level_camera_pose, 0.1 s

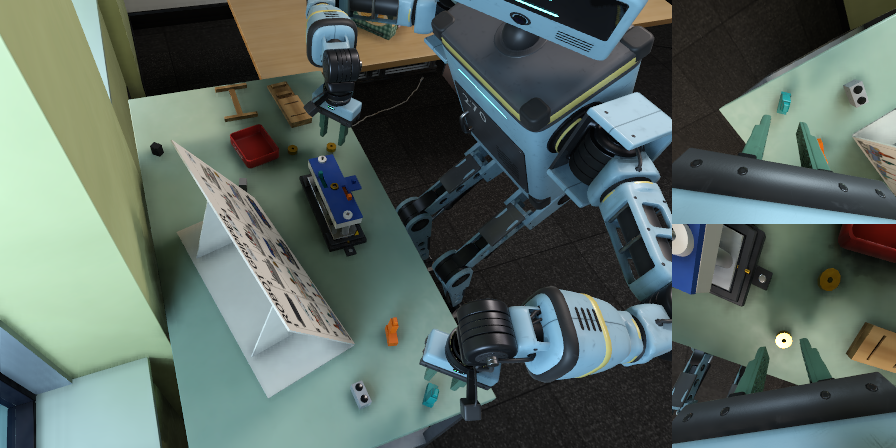R 66 823 862, 0 100 0, -85 0 53, 43. L 255 782 245, -1 100 1, -94 -1 34, 36. Base. Camera 874, 7 81 58, 100 -9 0
R516706466500600500415500553043 L564695311499600501406499534036 B500500500

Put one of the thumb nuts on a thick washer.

R516707466 L564695311499600500406499534036
